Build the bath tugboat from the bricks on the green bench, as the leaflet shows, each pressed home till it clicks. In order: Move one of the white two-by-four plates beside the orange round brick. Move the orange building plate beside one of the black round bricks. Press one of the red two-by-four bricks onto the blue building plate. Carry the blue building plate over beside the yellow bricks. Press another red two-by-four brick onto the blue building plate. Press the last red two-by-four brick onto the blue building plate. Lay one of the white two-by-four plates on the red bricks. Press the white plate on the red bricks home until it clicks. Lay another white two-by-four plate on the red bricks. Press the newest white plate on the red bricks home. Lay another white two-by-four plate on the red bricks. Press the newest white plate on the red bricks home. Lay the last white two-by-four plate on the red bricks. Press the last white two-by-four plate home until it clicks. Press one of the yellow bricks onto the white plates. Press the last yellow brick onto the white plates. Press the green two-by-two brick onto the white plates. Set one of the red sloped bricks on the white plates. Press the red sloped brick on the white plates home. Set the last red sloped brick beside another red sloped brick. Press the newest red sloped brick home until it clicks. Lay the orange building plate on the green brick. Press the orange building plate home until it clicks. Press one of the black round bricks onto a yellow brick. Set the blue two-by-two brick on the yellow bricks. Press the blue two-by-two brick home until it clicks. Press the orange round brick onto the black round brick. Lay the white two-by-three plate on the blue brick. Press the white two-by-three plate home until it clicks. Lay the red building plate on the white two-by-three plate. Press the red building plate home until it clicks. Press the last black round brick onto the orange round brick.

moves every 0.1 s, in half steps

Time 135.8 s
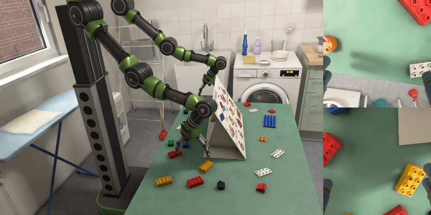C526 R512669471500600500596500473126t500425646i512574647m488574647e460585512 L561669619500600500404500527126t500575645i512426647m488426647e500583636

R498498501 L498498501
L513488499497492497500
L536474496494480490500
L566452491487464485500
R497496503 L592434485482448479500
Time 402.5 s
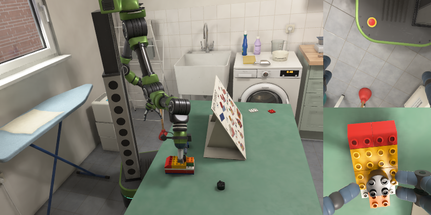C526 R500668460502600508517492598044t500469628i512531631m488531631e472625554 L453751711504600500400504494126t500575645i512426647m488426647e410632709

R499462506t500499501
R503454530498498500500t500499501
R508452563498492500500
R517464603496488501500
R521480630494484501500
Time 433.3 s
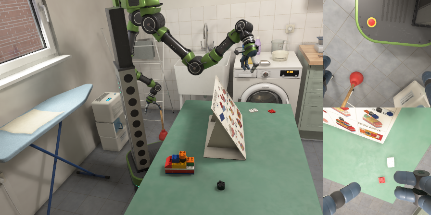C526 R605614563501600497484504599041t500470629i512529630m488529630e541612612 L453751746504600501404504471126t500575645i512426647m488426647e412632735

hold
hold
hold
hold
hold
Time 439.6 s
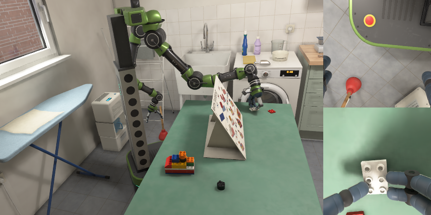C526 R624679577499600493486506599021t500481629i512519630m488519630e539641623 L453774747504600501404504471126t500575645i512426647m488426647e412655734

R532402436504532519500
R520388414506538520500
R505380402504538517500
R485380398503534515500
R469382398502530511500
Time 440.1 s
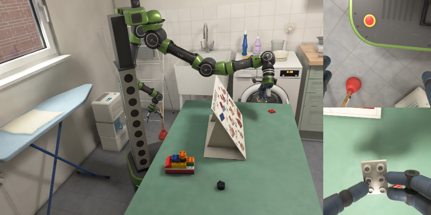C526 R626657559485599499511503599021t500481629i512519630m488519630e556616610 L454774747504600501404504471126t500575645i512426647m488426647e412655734

R457386397502528509500
R448390397501528504500
R440396395501526504500
R432400396501524502500
R424404396501522502500
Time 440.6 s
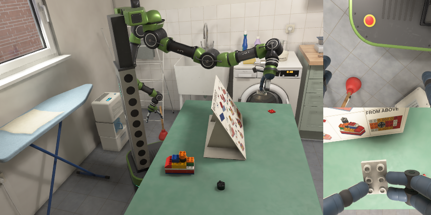C526 R615635536481598504530502595021t500481629i512519630m488519630e558599596 L454774747504600501404504471126t500575645i512426647m488426647e412655734

R417408398502520500500
R410414401502518499500
R406420402502516499500
R400426402503516497500
R393432405503514497500
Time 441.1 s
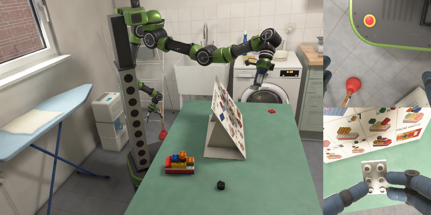C526 R596618515483598508542500591021t500481629i512519630m488519630e551590581 L454774747504600501404504471126t500575645i512426647m488426647e412655734

R387438405503512497500
R382446408501510496500
R378452409501508496500
R372460414499506496500
R368468417499504496500
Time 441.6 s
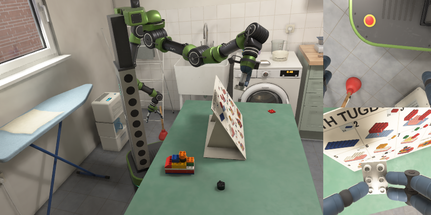C526 R571607495487599510548497588021t500481629i512519630m488519630e539586568 L454774747504600501404504471126t500575645i512426647m488426647e412655734

R365478421499502496500
R362488424499500494500
R359500428497498495500
R358510431495496495500
R359522436495492497500
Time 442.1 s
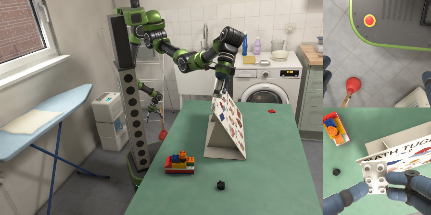C526 R543607479491599509547497588021t500481629i512519630m488519630e523590559 L453774747504600501404504471126t500575645i512426647m488426647e412655734

R360534440495490497500
R363546445495488497500
R366560450495486497500
R370574457493482496500
R377588463490480498500
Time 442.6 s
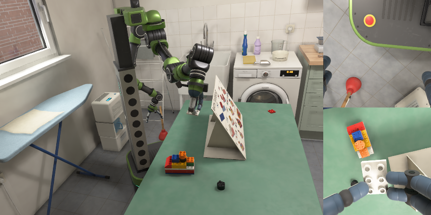C526 R514619467493600504538499593021t500481629i512519630m488519630e506600555 L453774747504600501404504471126t500575645i512426647m488426647e412655734

R388602469490480498500
R401614476491478496500
R411626485491478494500
R426632493489478493500
R438638500490480491500
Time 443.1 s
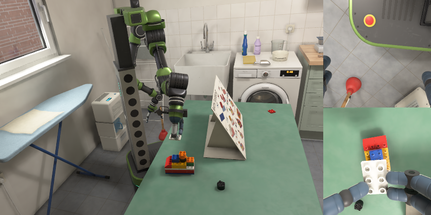C526 R495644462496600497523504597021t500481629i512519630m488519630e492618560 L453774747504600501404504471126t500575645i512426647m488426647e412655734

R458628504489484493500
R476612507
R493578504
R497544503
hold
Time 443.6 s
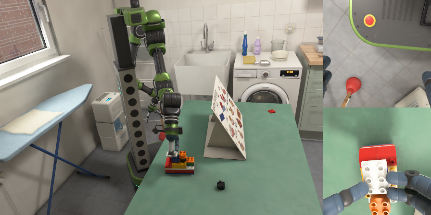C526 R491663462499600493517507598021t500481629i512519630m488519630e487628567 L453774747504600501404504471126t500575645i512426647m488426647e412655734

hold
hold
R501496502500500498500
hold
hold
R506502501502498500500
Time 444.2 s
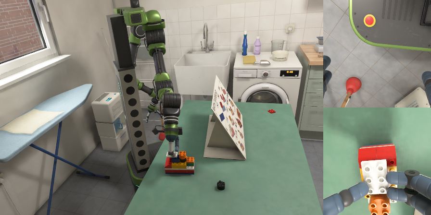C526 R491664463500600493518507598021t500481629i512519630m488519630e487628567 L453774747504600501404504471126t500575645i512426647m488426647e412655734

R510504502504498501500
R512506503
R508504502
R504504501
R501504502
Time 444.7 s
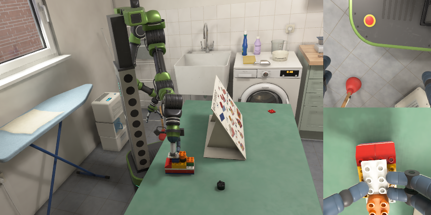C526 R492665463499600495517505598021t500481629i512519630m488519630e488628567 L453774747504600501404504471126t500575645i512426647m488426647e412655734

R500504502
R500506502
hold
hold
hold
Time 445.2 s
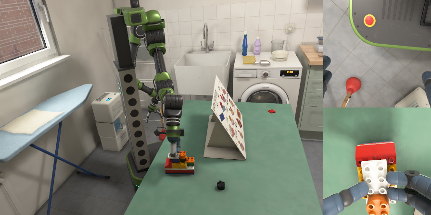C526 R492665462499600495517505598021t500481629i512519630m488519630e488628567 L453774747504600501404504471126t500575645i512426647m488426647e412655734

R500500502t500502499i500498499m500498499
R500498502t500499500i500499500m500499500
R500494502t500498500i500502500m500502500
R500490502502500500500t500497500i500503500m500503500
R497482503506500499500t500497500i500504500m500504500
R495478505509500498500t500497500
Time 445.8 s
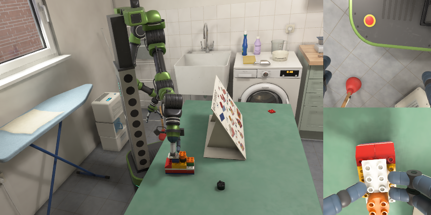C526 R492664463499600497517503599027t500478629i512522630m488522630e488627566 L453774747504600501404504471126t500575645i512426647m488426647e412655734

R495482505509500498500
R497490503
hold
Rt500499501
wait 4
R501498504
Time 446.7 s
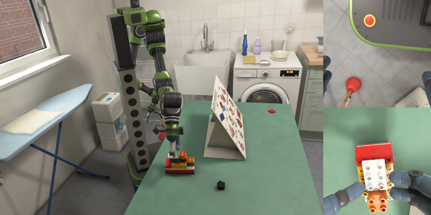C526 R492662463500600500517500599030t500476630i512523630m488523630e487625564 L453774747504600501404504471126t500575645i512426647m488426647e412655734

hold
hold
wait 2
Rt500509500i500492500m500492500
Rt500512500i500488500m500488500
Rt500505499i500497500m500497500
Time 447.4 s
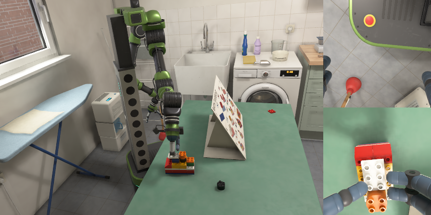C526 R492662463500600500517500599018t500482630i512518631m488518631e487625565 L453774747504600501404504471126t500575645i512426647m488426647e412655734

Rt500505497i500496498m500496498
Rt500503500i500497500m500497500
Rt500505498i500496499m500496499
Rt500509495i500493497m500492497
Rt500501501i500498501m500498501
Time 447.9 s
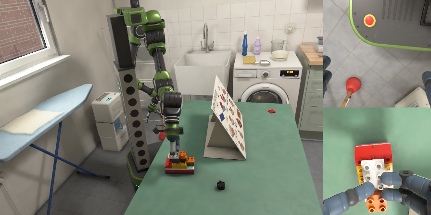C526 R492662463500600500517500599005t500490627i512512629m488512629e487625565 L453774747504600501404504471126t500575645i512426647m488426647e412655734

Rt500502500i500498500m500498500
Rt500496504i500501502m500501502
R500502502m500501501
R500508502
R500520502
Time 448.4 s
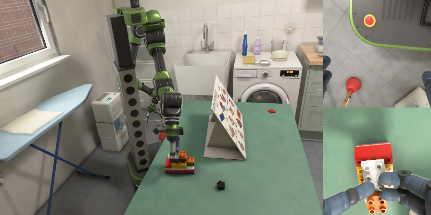C526 R492664463500600500517500599005t500488629i512511630m488511631e487625565 L453774747504600501404504471126t500575645i512426647m488426647e412655734

R500534502
R499536504
R501532504
R501518506
R501500506t500498503
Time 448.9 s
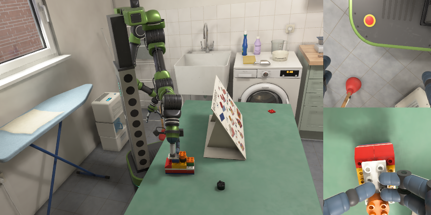C526 R492665463500600499517501599004t500489627i512511630m488511630e487625565 L453775747504600501404504471126t500575645i512426647m488426647e412655734

R501480504
R501458504t500498503
R499450504
R499460506
Rt500501499
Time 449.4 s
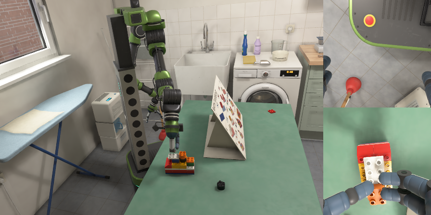C526 R492658463500600500517500599006t500487631i512511630m488511631e487624564 L453774747504600501404504471126t500575645i512426647m488426647e412655734

hold
hold
hold
hold
R506462501502502499500t500496500i500504500m500504500
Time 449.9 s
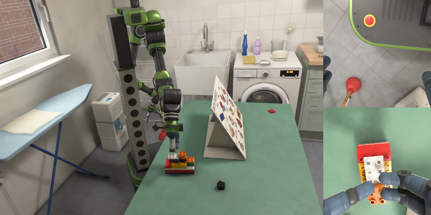C526 R492658463500600500517500599006t500488630i512511630m488511631e487624564 L453774747504600501404504471126t500575645i512426647m488426647e412655734

R513424499505506497500t500487500i500513500m500512500
R528382494508510494500t500483500i500518500m500517500
R544362496512512493500t500486500
R565356503514514493500i500508500
R584360512516512493500
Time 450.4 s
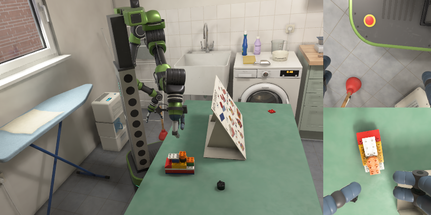C526 R500634463505600507524492597040t500470630i512528631m488528631e491611556 L453774747504600501404504471126t500575645i512426647m488426647e412655734

R602374522515510497500
R617388528515508499500
R631408535514506501500
R642428542512504503500
R649450550509502506500
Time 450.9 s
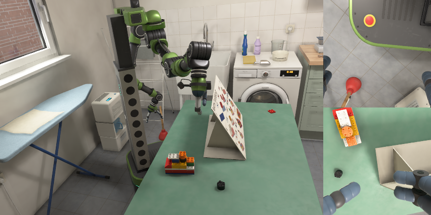C526 R526613469505598517529482594041t500470630i512529631m488529631e504592552 L453774747504600501404504471126t500575645i512426647m488426647e412655734

R652470554506498508500
R653488559506496510500
R652502563504494509500
R649514566500492510500
R646524570498490510500
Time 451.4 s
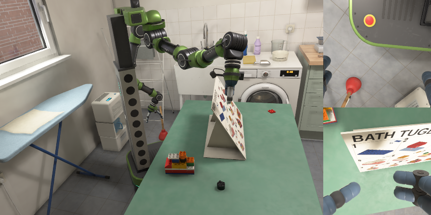C526 R558613481497598519527482595041t500470630i512529631m488529631e523584558 L453774747504600501404504471126t500575645i512426647m488426647e412655734

R643534575496488509500
R640540578496486509500
R634550583494486509500
R628554586492484508500
R622560591492484506500
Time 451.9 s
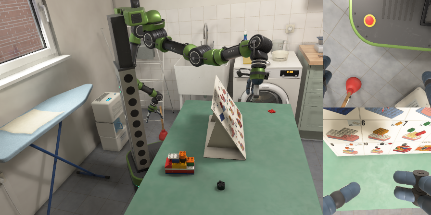C526 R587622498489598515518487598041t500470630i512529631m488529631e540585569 L454774747504600501404504471126t500575645i512426647m488426647e412655734

R618562594490482506500
R615566597491482504500
R610568600489480504500
R605572603491480502500
R598574606490480500500
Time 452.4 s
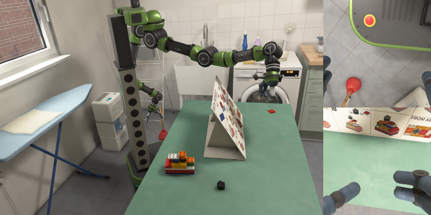C526 R612637518484598506505495600041t500470630i512529631m488529631e552592583 L454774747504600501404504471126t500575645i512426647m488426647e412655734

R594576608490478498500
R589576611491478496500
R584578614491478494500
R579580617492480492500
R574580620492480490500
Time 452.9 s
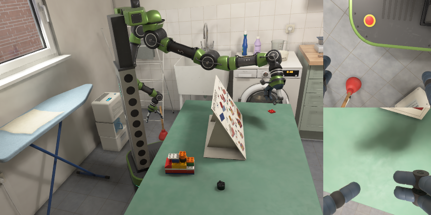C526 R630654542486599497489502599041t500470630i512529631m488529631e558602599 L454774747504600501404504471126t500575645i512426647m488426647e412655734

R569580623493480486500
R565580626496480483500
R557582624496482481500
R543578603498486483500
R529572577499492485500
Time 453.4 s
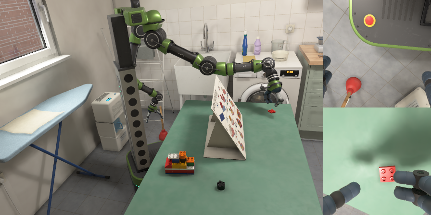C526 R643672567498600493477507597041t500470630i512529631m488529631e558615614 L454774747504600501404504471126t500575645i512426647m488426647e412655734

R515548543500496490500
R504526519501498494500
hold
hold
hold
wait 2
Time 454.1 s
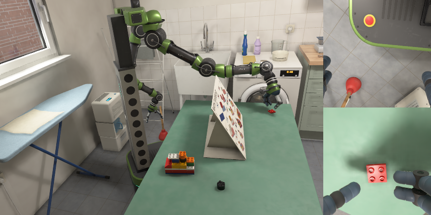C526 R645677570502600493476507597041t500470630i512529631m488529631e557618616 L453774747504600501404504471126t500575645i512426647m488426647e412655734

hold
R496496499
hold
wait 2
R495518503
R495536503
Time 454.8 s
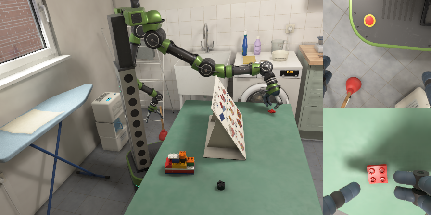C526 R645678570502600493476507597041t500470630i512529631m488529631e557618616 L453774747504600501404504471126t500575645i512426647m488426647e412655734

R495544503
R498532501
R498516501
hold
hold
hold
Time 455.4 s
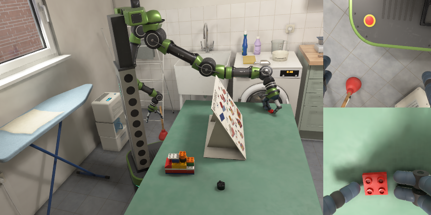C526 R645684570502600493476507597041t500470630i512529631m488529631e557618616 L454774747504600501404504471126t500575645i512426647m488426647e412655734

Rt500509500i500492500m500491500
Rt500512500i500488500m500488500
Rt500512500i500488500m500488500
Rt500502499i500499499m500499499
Rt500502498i500499499m500499499
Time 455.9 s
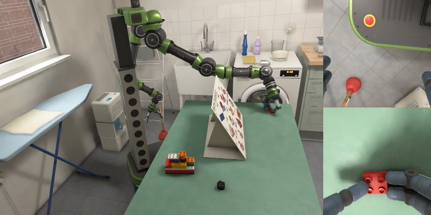C526 R645684570502600493476507597022t500480629i512519630m488519631e557618616 L453774747504600501404504471126t500575645i512426647m488426647e412655734

hold
R498494501t500504498i500497499m500496499
R498488501t500503499m500497499
R496472501
R496450501t500504499m500497499
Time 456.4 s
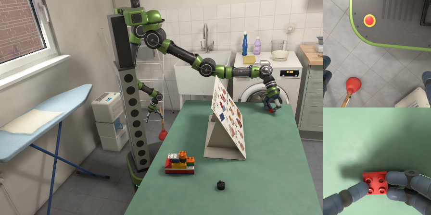C526 R644682570502600493476507597021t500481629i512519630m488519630e557618616 L454774747504600501404504471126t500575645i512426647m488426647e412655734

R492422506
R489392512500498500500
R481370520499496498500
R470360530
R459362542497494497500
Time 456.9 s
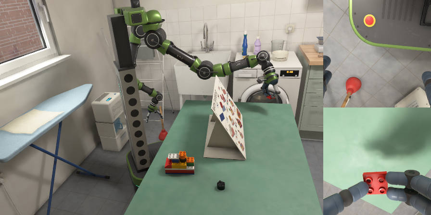C526 R641658573504600492474508596021t500481629i512519630m488519630e554623618 L453774747504600501404504471126t500575645i512426647m488426647e412655734

R451364552497492497500
R440374562495490495500
R432382572495488495500
R421398582494488492500
R413412590494486492500
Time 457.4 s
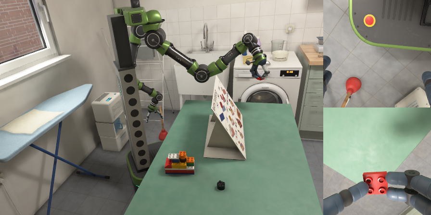C526 R628633587510599489467514593021t500481629i512519630m488519630e550630624 L453774747504600501404504471126t500575645i512426647m488426647e412655734

R406434601492484492500
R401452606492484492500
R396472609490484491500
R394486610490484491500
R393496612490482491500
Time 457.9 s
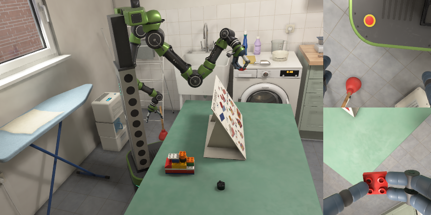C526 R608625609519597483458523588021t500481629i512519630m488519630e539642636 L453774747504600501404504471126t500575645i512426647m488426647e412655734

R393498612490482491500
R395500613489482493500
R395500613489484493500
R401502606489484493500
R412500592489486493500
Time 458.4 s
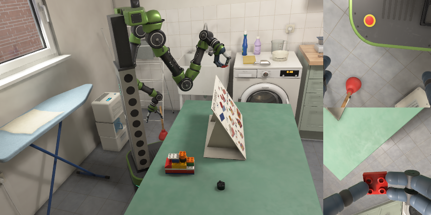C526 R586625632528594479449533579021t500481629i512519630m488519630e522653648 L453774747504600501404504471126t500575645i512426647m488426647e412655734

R435500567493490496500
R462500538
hold
R495500503500500500500
hold
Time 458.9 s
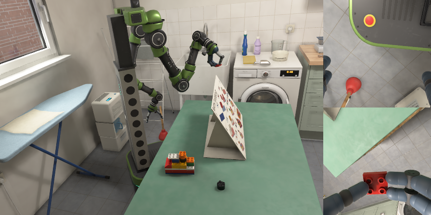C526 R580625639530593477447536577021t500481629i512519630m488519630e515655652 L453774747504600501404504471126t500575645i512426647m488426647e412655734

hold
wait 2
R500500498
hold
hold
R498500500
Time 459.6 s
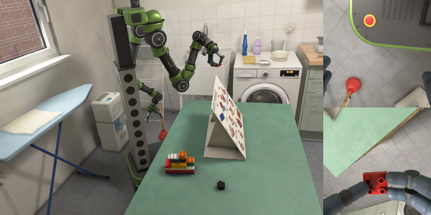C526 R580625639530593477447536577021t500481629i512519630m488519630e515655652 L453774747504600501404504471126t500575645i512426647m488426647e412655734

hold
hold
B498498499
B493493496
B484486493
B475478489
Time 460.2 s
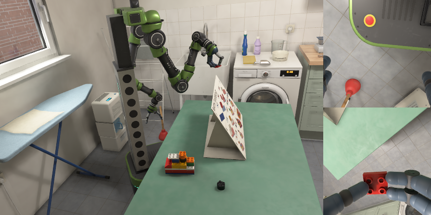C526 R577626634529593476448536577021t500481629i512519630m488519630e513656648 L452775743503600500404503472126t500575645i512426647m488426647e411655731

L497498495 B467470485
B460464482
B455459479
B451456477
B449454476
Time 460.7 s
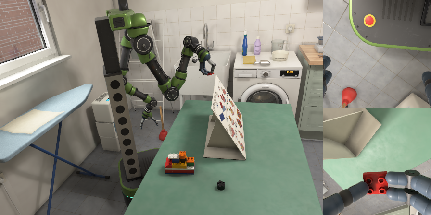C526 R557625598528593475454536581021t500481629i512519630m488519630e495656620 L440775716504600500402504479126t500575645i512426647m488426647e399655710

B447454476
B448454476
B451456477
B455459479
B460464482
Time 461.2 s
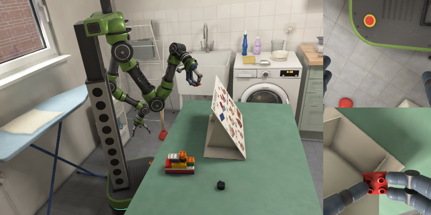C526 R531625560526593473460536585021t500481629i512519630m488519630e471656587 L424774688504600500401504487126t500575645i512426647m488426647e383655685

B466470485
B474477488
B482484491
B491492496
hold
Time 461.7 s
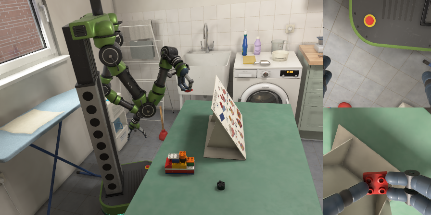C526 R520625546525593472463536586021t500481629i512519630m488519630e459656572 L417774677504600500401504490126t500575645i512426647m488426647e374655673

hold
hold
hold
hold
hold
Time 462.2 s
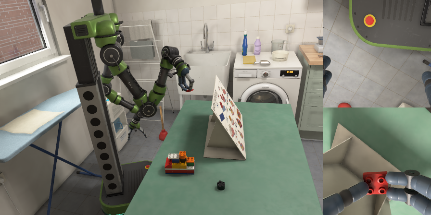C526 R521625547525593472463536586021t500481629i512519630m488519630e459656572 L417774677504600500401504490126t500575645i512426647m488426647e374655673

hold
hold
R487498468504506501500
R475498432508512502500t500505497i500498500
R460498392510520500500
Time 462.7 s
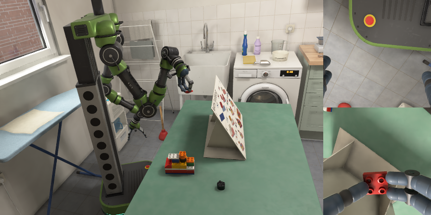C526 R518625541523594473466534588021t500481629i512519630m488519631e459655570 L417775678504600500401504490126t500575645i512426647m488426647e374655673

R451500367510524500500
R448498356508526500500
R445498351508528502500
R446498354505528503500
R444502353507528506500
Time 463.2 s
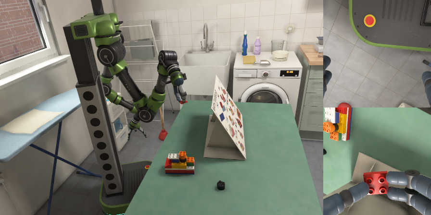C526 R508626510517595476484527595021t500482628i512520631m488520631e460654555 L417775677504600500401504490126t500575645i512426647m488426647e374655673

R446510354509530506500
R446522354515530508500
R450540357520532511500
R452558363524532512500t500503499i500497499
R456578374522530513500
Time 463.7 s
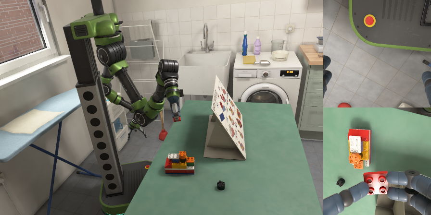C526 R497633480506599487504513599021t500481628i512520631m488520631e458651538 L417774677504600500401504490126t500575645i512426647m488426647e374655673

R461596388518526510500
R468614410512520509500
R474626434507516506500
R484618463
R492598484
